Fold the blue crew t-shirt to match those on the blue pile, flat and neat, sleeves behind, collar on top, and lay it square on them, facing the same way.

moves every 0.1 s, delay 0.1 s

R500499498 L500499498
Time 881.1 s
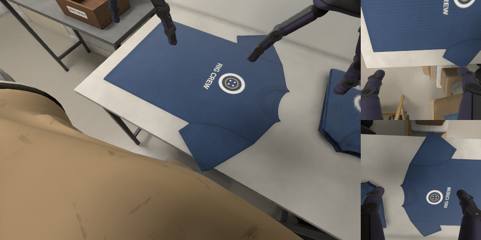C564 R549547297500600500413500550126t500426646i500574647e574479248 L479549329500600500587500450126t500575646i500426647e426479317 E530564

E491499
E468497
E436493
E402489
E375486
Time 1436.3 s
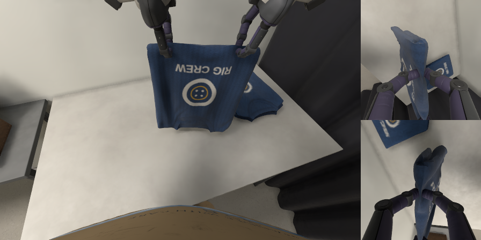C555 R536549339484595528495528404001t500490644i500508644e585478275 L493549339516594531503468595003t500511644i500492642e437485284 E500554

R505497512505491498500e504506507 L507497496503490498500
R505497511505491498500 L507497496503491498500
R505497510504491498500 L506497497503492498500
R503497510504492498500 L506497496503492498500e508498495
R503497509504493498500 L506497496503492498500e509496493
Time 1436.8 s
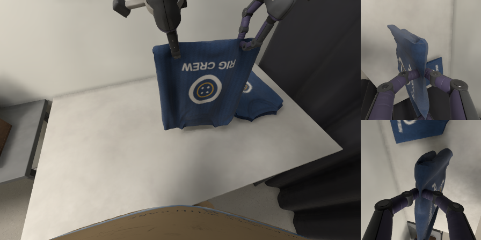C555 R540548347481593533515536408001t500490644i500508644e586480277 L497548338513591539485463592003t500511644i500492642e441484283 E500554

R502497508504493499500e503506506 L505498496503493498500
R502497506504493499500e504507507 L505498497503494498500
R501498504
hold
hold
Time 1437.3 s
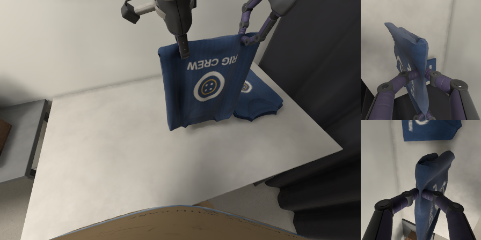C555 R541547351479591536527541413001t500490644i500508644e587482278 L501547337511589545474459587003t500511644i500492642e444483281 E500554

hold
hold
hold
R498498498
L498498499
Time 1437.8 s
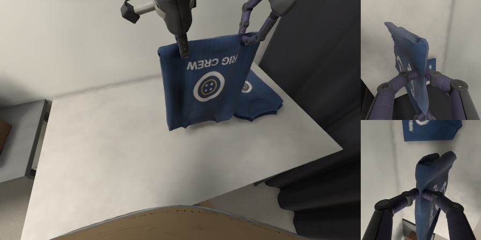C555 R541547351479591536527541413001t500490644i500508644e588482278 L501547337512589545474459588003t500511644i500492642e444483281 E500554

hold
hold
L498499498
hold
hold
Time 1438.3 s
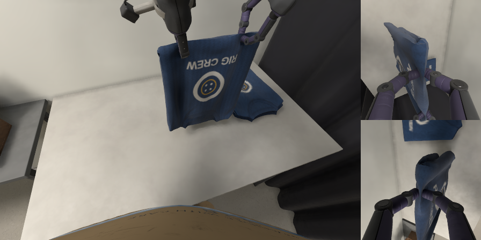C555 R541547351479591536526541413001t500490644i500508644e587482278 L500547338512589545474459588003t500511644i500492642e444483281 E500554

hold
hold
hold
hold
hold
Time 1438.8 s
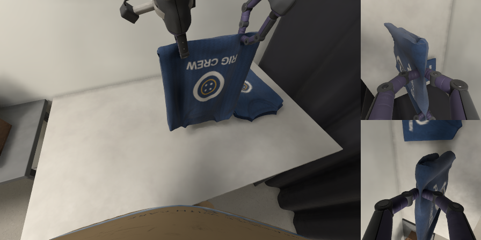C555 R541547351479591536526541413001t500490644i500508644e587482278 L500547338512589545474459588003t500511644i500492642e444483281 E500554

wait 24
B501495500
B502487500
R501499499 B503476500
B504465499
B506456499
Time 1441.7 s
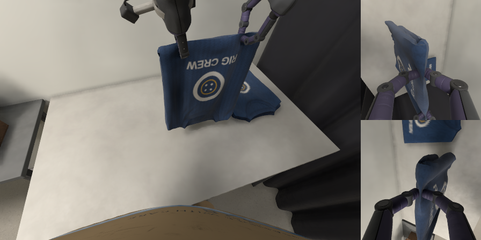C555 R541547351480591536527541413001t500490644i500508644e589482278 L500547338512589545473460588003t500511644i500492642e445483281 E500554

B507447500
B508441500
B509435499
L502498499500499500500 B509433499
B509432499
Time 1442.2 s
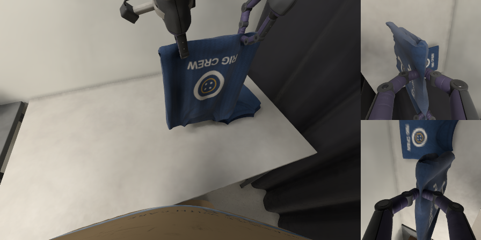C555 R541547351480591536527541413001t500490644i500508644e591482279 L500547338512589545474459588003t500511644i500492642e448483281 E500554

L500499498 B508435499
B508438499
B507443499
B506450499
L497498498 B506458500
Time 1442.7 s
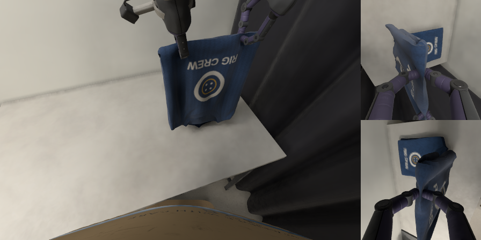C555 R541547351479591536526541413001t500490644i500508644e586482278 L500547338511589545473459587003t500511644i500492642e443483281 E500554

B505468500
B503480500
B501491500
hold
hold
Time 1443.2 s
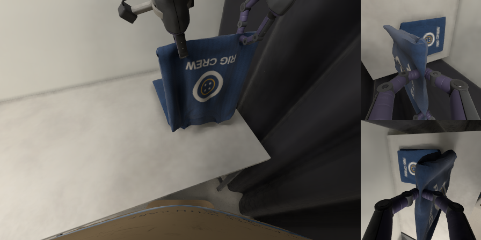C555 R540547351479591536526541413001t500490644i500508644e585482278 L499547337511589545473460587003t500511644i500492642e441483280 E500554

hold
hold
hold
hold
hold
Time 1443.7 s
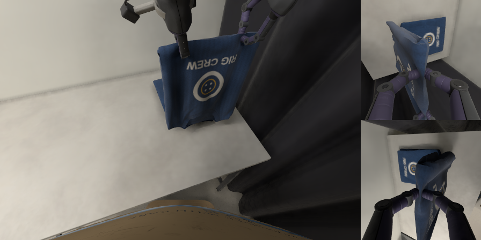C555 R541547351479591536526541413001t500490644i500508644e587482278 L500547338511589545473460587003t500511644i500492642e444483281 E500554

hold
hold
hold
hold
hold
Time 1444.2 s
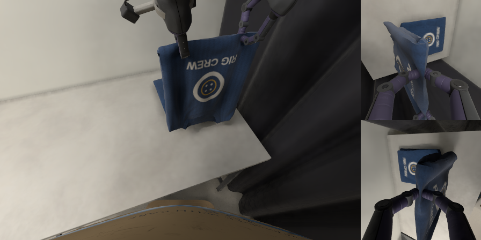C555 R541547351479591536526541413001t500490644i500508644e587482278 L500547338511589545473460587003t500511644i500492642e444483281 E500554

hold
hold
hold
hold
hold
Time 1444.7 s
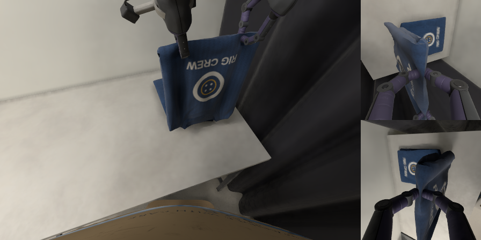C555 R541547351479591536526541413001t500490644i500508644e587482278 L500547338511589545473460587003t500511644i500492642e444483281 E500554

hold
hold
hold
hold
hold
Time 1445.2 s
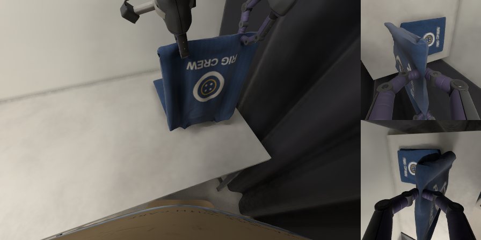C555 R541547351479591536526541413001t500490644i500508644e587482278 L500547338511589545473460587003t500511644i500492642e444483281 E500554

hold
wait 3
R499501500 L499502500
R499504502 L499505502
R499507503 L498506503
R498507504501500500500 L498507503501500499500
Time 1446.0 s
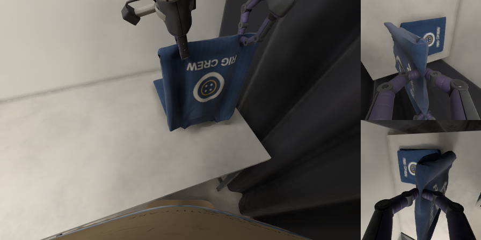C555 R541548352479591536526541413001t500490644i500508644e587483279 L500548338511589545473460587003t500511644i500492642e444484282 E500554

R498507504 L498508503
R498508504501499500500 L498508503501500499500
R498508504 L498508504
R498509505 L498509505502500500500
R498509507502500500500 L497510507
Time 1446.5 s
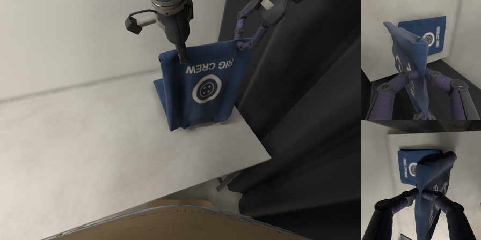C555 R541553355479591537527542413001t500490644i500508644e587485282 L500553341512588545473459587003t500511644i500492642e443486284 E500554

R497509509 L496510509502500499500
R495510511502500500500 L495510511502500499500
R494510513503500500500 L494510512502500500500
R494510513 L493510514503500500500
R494510513503500500500 L494510513
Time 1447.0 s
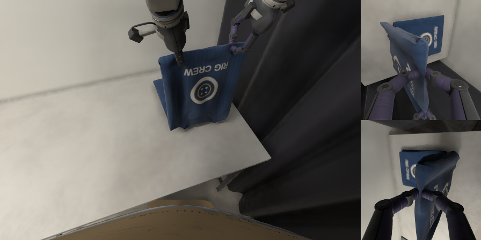C555 R539559361479589539527544414001t500490644i500508643e585489286 L498559347512587548473456586003t500511645i500492642e442490288 E500554

R494510513503500500500e492515513 L494510513503500500500
R494510512503501500500e493515513 L494510513503500500500
R495509511503501500500 L495509511503500499500
R495509511503500500500 L494509510503500500500
R495509509503500500500 L495509509
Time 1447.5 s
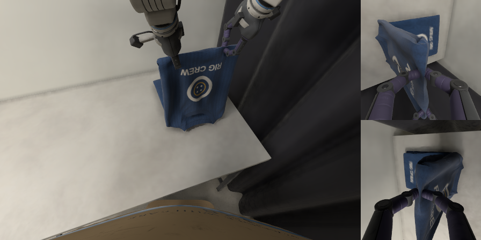C555 R537566369479588543526548416001t500490644i500508643e582495291 L496566354513584552473452584003t500511645i500492642e441494291 E500554

R496508509 L496509509502500500500
R496508508502500500500 L495508509503500500500
R496507508503500500500 L495507508
R496507507 L496507506502501500500
R497506506502501500500 L496506506
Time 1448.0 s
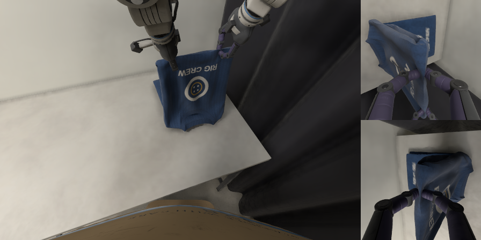C555 R535571374479586547526551418001t500490644i500508643e579499294 L494571360512583555474449582003t500512645i500492642e441498293 E500554

R497505505502500501500 L497506506502500500500
R497504505502500501500 L497504505
L498502502
hold
hold
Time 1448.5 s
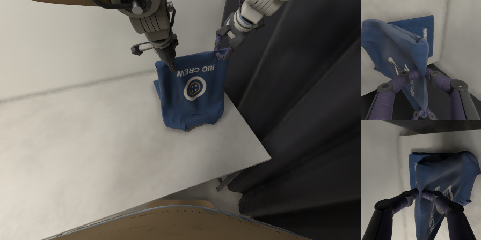C555 R534574378479585549525553419001t500490644i500508643e577503296 L493574364512581557475447581003t500512645i500492642e440501295 E500554

hold
hold
hold
hold
hold
hold
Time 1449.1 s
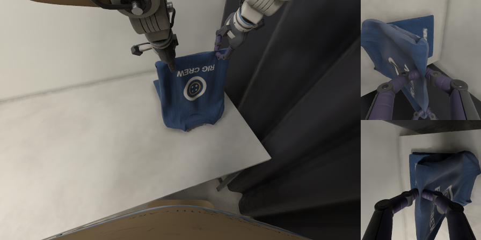C555 R534574378479585549525553419001t500490644i500508643e578502296 L493574364512581557475447581003t500512645i500492642e440501295 E500554

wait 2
R498500503501500500500 L498500503502500500500
R497502507503500500500 L496502507503500500500
R495503510504500500500 L495503510504500500500
R495503510504500501500e494514507 L494503511504500500500
R495503512504501501500e493516507 L494503512504500501500
R495504512505501501500 L494504513505500501500
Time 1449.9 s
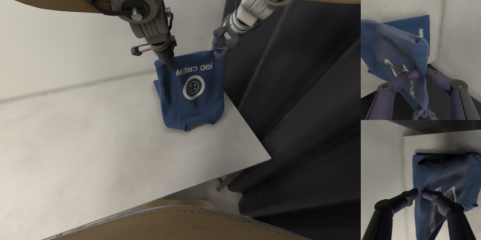C555 R532576382478582552525557421001t500490644i500508643e576506298 L491576368512579560475443579003t500512645i500493642e440503296 E500554

R493504513506500501500 L494504513505501501500
R493506514506500501500 L493505514506501500500
R493507515506501501500 L493508515506500501500
R493510514506501501500 L493510514506500501500
R494511514506500501500 L494510514506500501500
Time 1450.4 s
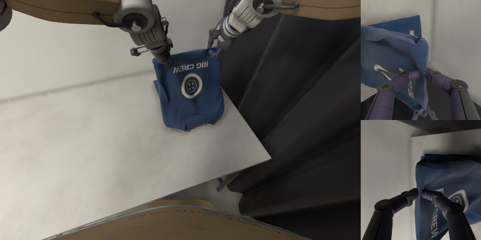C555 R529579391478577560523564427001t500490644i500508643e572512300 L488579376511573567477436574003t500512645i500493642e440507298 E500554

R494510513506500501500 L494511514506500501500
R495509512505500501500 L494510512505501501500e498518506
R496509511505501501500 L494509511505501500500i500532480
R495508509505501501500 L495508509505500500500
R496506507504500501500 L495506508504500501500
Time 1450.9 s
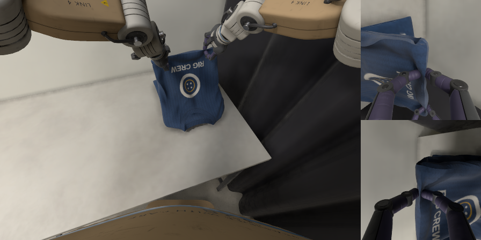C555 R526585399477571566521570432001t500490644i500508643e567521303 L485585384511567573479429568002t500512645i500493642e439514301 E500554

R498503502
R499499499502500500500 L499500500501500500500
hold
hold
hold
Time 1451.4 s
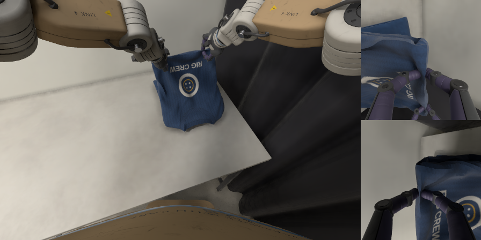C555 R525587401477568569521573435001t500490644i500508643e566524303 L484587387510565576480427565002t500512645i500493642e439517301 E500554

R501499498
hold
R502500498 L500498498
hold
hold
hold
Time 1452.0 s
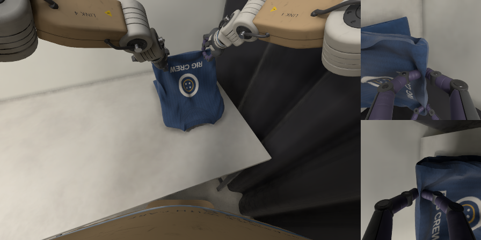C555 R525587401477568569521573435001t500490644i500508643e566524303 L485587387510565576480427565002t500512645i500493642e439517301 E500554

R500498497
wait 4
B503501500
B510503500
B519507500
B524509500
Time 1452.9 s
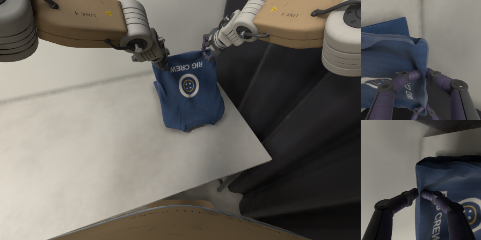C555 R525587402477568570521573435001t500490644i500508643e566524303 L484587387510564576480427565002t500512645i500493642e439517301 E500554

L498500501 B525509499
R499497498500500500500 B519507499
B511504500
hold
hold
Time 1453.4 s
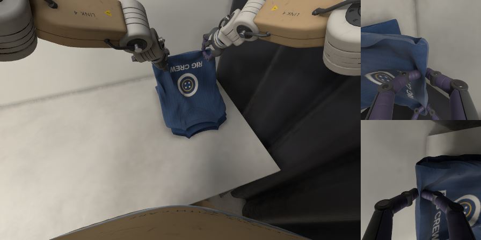C555 R525588401477568569521573435001t500490644i500508643e567524301 L485588386511565575479427565002t500512645i500493642e439516300 E500554

hold
hold
R500500499
hold
hold
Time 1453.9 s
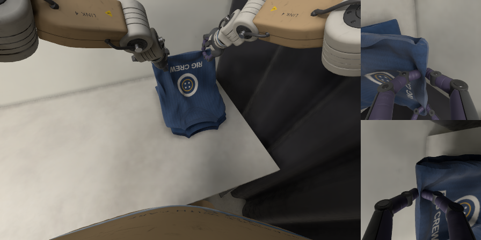C555 R526587401477568569521573435001t500490644i500508643e566524303 L485587387510565576480427565002t500512645i500493642e439517301 E500554

hold
hold
hold
hold
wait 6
R502495493499500500500 L501495493499500500500
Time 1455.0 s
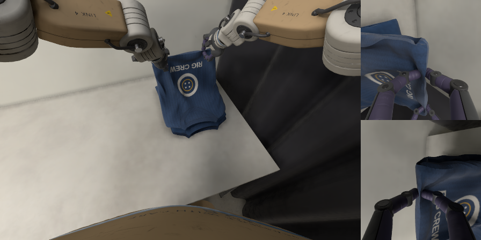C555 R526587401477568569521573435001t500490644i500508643e566524303 L485587387510565576480427565002t500512645i500493642e439517301 E500554

R503492488498500499500 L503492489498500499500
R505490485497500499500 L504491486497499499500
R505490484496499499500 L504490485496499499500
R506490484496499500500 L504490484496500500500
R505490483496500500500 L505489484496500499500
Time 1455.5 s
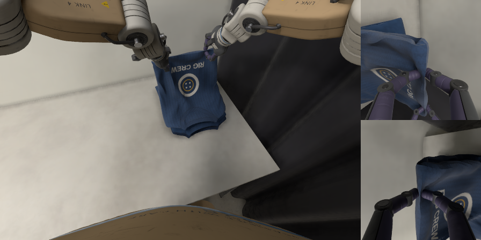C555 R527584396477571566522570432001t500490644i500508643e571518302 L486584382511568573478430568002t500512645i500493642e439513300 E500554

R505489482496500499500 L505489483496499499500
R506489481495499498500 L505489482496499499500
R507488481495499499500 L506489481495499499500
R506487480495500499500 L506487480495499499500
R507487480494500499500 L506487480495500499500
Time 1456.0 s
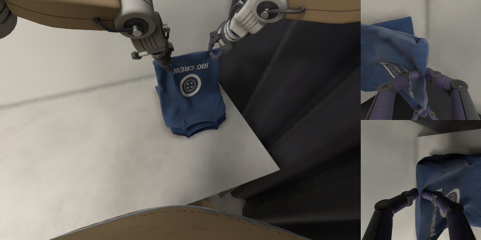C555 R530579387477576561523565427001t500490644i500508643e577511300 L489579373511573568477436573003t500512645i500493642e438508298 E500554

R506487479494499499500 L506487479495500499500
R507487479494499499500 L507487479494499499500i500532479
R507486478494499499500 L507486478494499499500
R507486478494500498500 L507486479494499499500
R506487479494500498500 L506486480494499499500
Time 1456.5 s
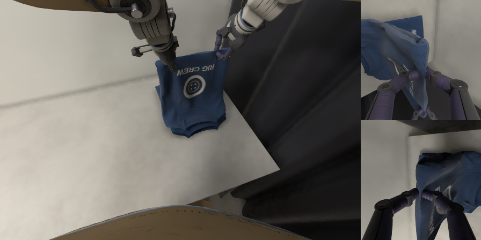C555 R534574378478582553524558422001t500490644i500508643e582504296 L493574364512578561475443578003t500512645i500493642e439502296 E500554

R506487480494500499500 L505487480495500499500
R506487480495499499500 L506487480495500499500
R506487480495499498500 L506486480494499499500e506490493
R506486480494500498500 L506487480494499500500
R506486480494500499500 L506487480495500500500
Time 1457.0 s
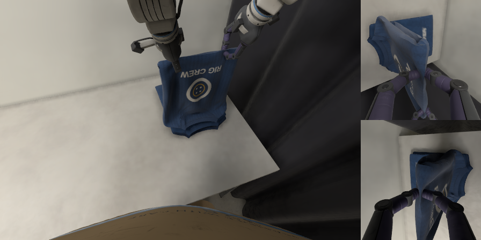C555 R538567367480587544527549417001t500490644i500508643e586497292 L497567353513584552473452584003t500512645i500493642e440497293 E500554

R505487480494500499500 L505487481495500499500
R505487481495500498500 L505487481495499499500
R505488482495500498500 L505487482495499499500
R505488483495499499500e499490493 L504488483495500499500
R504490485496499499500 L503490485496500499500
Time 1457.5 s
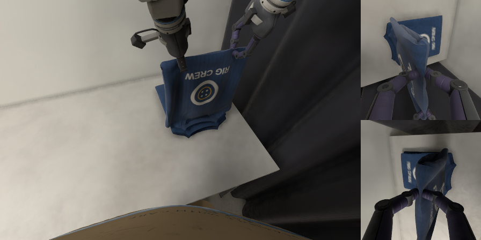C555 R541561357482592536527540412001t500490644i500508643e588492287 L500561343514588545472460587003t500512645i500493642e442492289 E500554

R503491487497500499500 L503491487497500499500
R502491488497500500500 L503492489497500499500
R502492489497500500500 L502492489
R502492490 L502492490498500500500e503494494
R502492490498500499500 L502492490498500499500e503492492
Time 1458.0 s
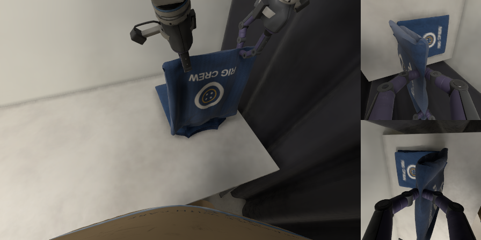C555 R543557351482594530528535410001t500490644i500508644e589488284 L502557337515590540472465589003t500512645i500492642e443490287 E500554

R502493490 L501493491498500499500e502494494
R502494491498499500500 L501494491498500499500i500533478
R501494493498499500500 L501494492
R500496495 L500496495499500500500
hold
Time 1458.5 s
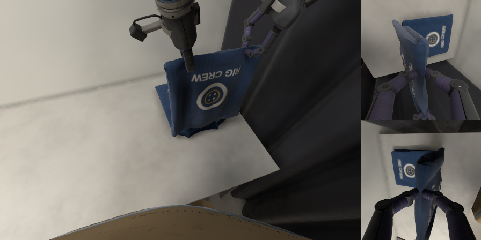C555 R545554347482594527529532410001t500491644i500508644e590486282 L504554333516592537472468591003t500512645i500492642e443486284 E500554

hold
hold
hold
hold
R497498499 L498498498
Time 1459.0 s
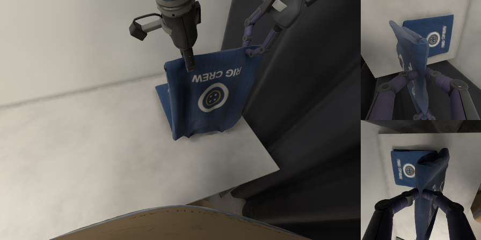C555 R545553346482595527529531410001t500491644i500508644e590486282 L504553332516592536472469591003t500512645i500492642e443486284 E500554

hold
hold
L498499499
hold
hold
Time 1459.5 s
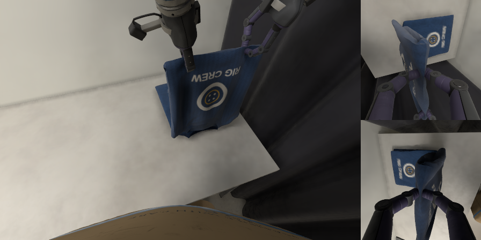C555 R544553346482595527529531410001t500491644i500508644e590486282 L504553332516592536472469591003t500512645i500492642e443486284 E500554

hold
hold
hold
hold
hold
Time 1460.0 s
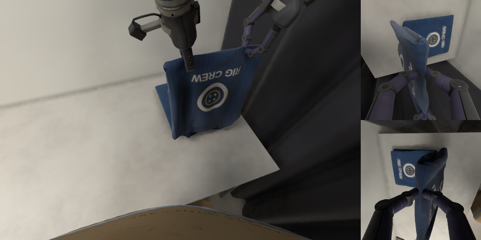C555 R544553346482595527529531410001t500491644i500508644e590486282 L504553332516592536472469591003t500512645i500492642e443486284 E500554

hold
hold
hold
hold
hold
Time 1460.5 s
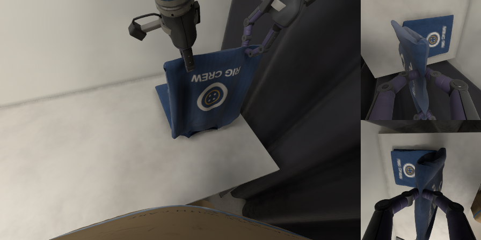C555 R544553346482595527529531410001t500491644i500508644e590486282 L504553332516592536472469591003t500512645i500492642e443486284 E500554

hold
hold
hold
R498499498
R498501499 L498501499
R498503500501500500500 L498504500501499500500
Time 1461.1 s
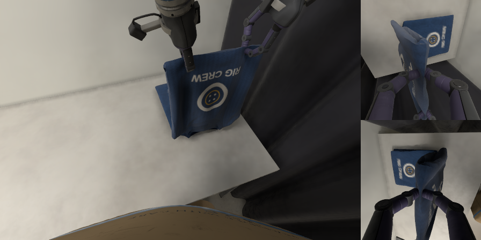C555 R544553346482595527529531409001t500491644i500508644e590486282 L504553332516592536472469591003t500512645i500492642e443486284 E500554

R499505500502500501500 L498505500502499500500
R498505500502500501500 L498505500502500500500
R498506502502500500500 L498506501502500500500
R497507504502500500500 L497507504502500500500
R496508507503500500500 L496509507503500501500
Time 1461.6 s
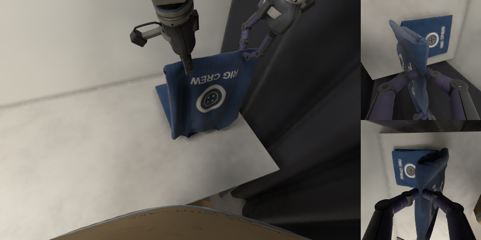C555 R544557348481594529529534410001t500491644i500508644e591488283 L503557334515591539471466590003t500512645i500492642e442487286 E500554

R495508509503500501500 L495509510503500501500
R495509511504501501500 L494509511503500500500
R495510512504501500500 L494509512504500499500
R494509513504500500500 L494510513504500500500t500472483
R493510513504500500500 L493511513504500500500
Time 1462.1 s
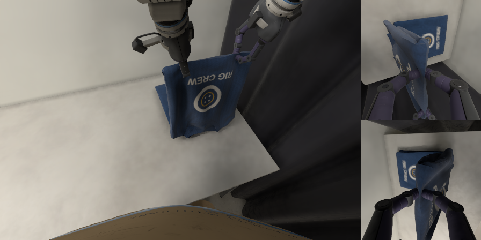C555 R542562354481592535527539412001t500490644i500508644e590492286 L501562339514589544472461588003t500512645i500492642e442491288 E500554

R494510513504500500500 L494511513504501500500
R494511513504500500500 L493511514504501500500
R494511513504500501500 L494511514503500500500
R494511514504501501500 L494511514504500500500
R494511514504501501500 L494511513504500500500
